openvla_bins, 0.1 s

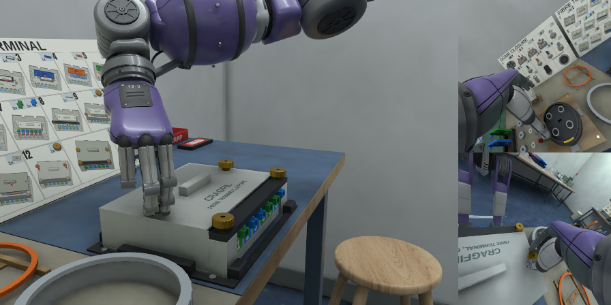R -88 55 473, 0 97 25, 32 24 -92, 18, tips 16 31 125, 24 64 126, 6 63 126, -10 40 66. L -212 -46 144, 1 97 25, 91 10 -41, 96, tips 15 12 123, 21 -106 124, 4 -106 125, -13 -107 122. Base. Camera 245, -1 -97 -25

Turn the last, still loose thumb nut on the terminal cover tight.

128 128 128 128 148 133 5 128 131 127 127 125 127 128 126 127 128 128 127 128 128 128 128 128 128 255 128 128 128 128 128 128 128 128 128 128 128 128 128 128 128
